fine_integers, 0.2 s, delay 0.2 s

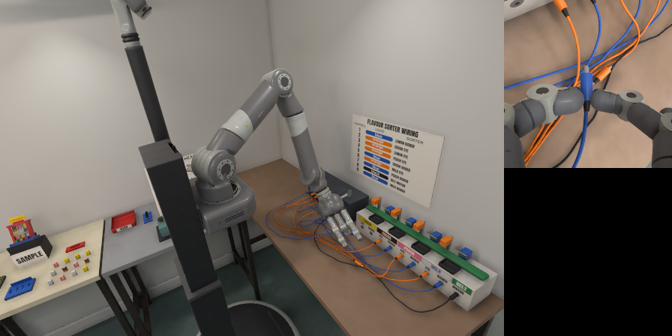R 506 -171 104, 17 -58 -80, -58 -71 39, 5, tips 0 -16 158, 30 97 176, 0 12 160, -30 95 177. Base. Camera -148 -779 882, 36 82 -45, 88 -46 -14
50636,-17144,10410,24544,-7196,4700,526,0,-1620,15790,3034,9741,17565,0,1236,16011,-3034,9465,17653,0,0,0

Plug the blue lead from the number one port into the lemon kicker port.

54471,-17806,8461,24765,-3707,6640,0,0,-1003,15406,3034,9782,17544,0,203,15415,-3034,9534,17593,14,0,-3
